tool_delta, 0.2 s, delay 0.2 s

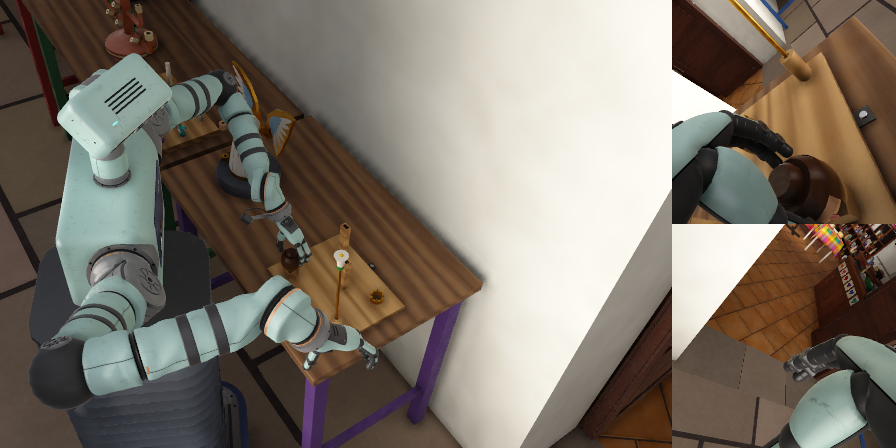R 65 944 586, 0 100 0, 99 0 15, 81, tips 13 -10 103, 18 89 104, 3 90 105. L -27 1356 1160, 0 100 0, -82 0 58, 57, tips 13 -4 105, 20 -74 106, 6 -73 105. Base. Camera 1433, 5 73 69, 100 -6 0

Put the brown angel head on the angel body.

R500500500 L500500505500500500487t500494500i500506500m500508500 B500500500
